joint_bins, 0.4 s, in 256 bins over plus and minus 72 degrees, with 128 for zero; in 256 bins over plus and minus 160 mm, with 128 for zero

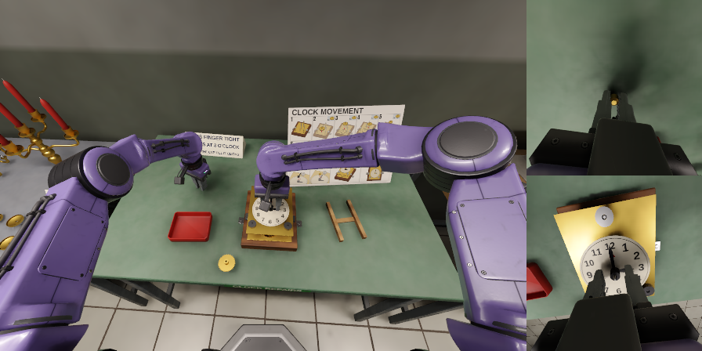R joints 108 13 55 90 -50 -72 89, 493 -23 114, 0 1 -100, -5 -100 -1, 34. L joints 98 10 22 49 -13 -63 1, 639 242 25, -1 0 -100, -48 -88 0, 14. Torso joints 804. Base. Head 0 50. Camera 128 1 696, 64 0 -77, 0 -100 0

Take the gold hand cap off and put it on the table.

128 128 128 128 128 128 128 91 126 128 128 126 128 128 127 0 128 128 128 128 128 128
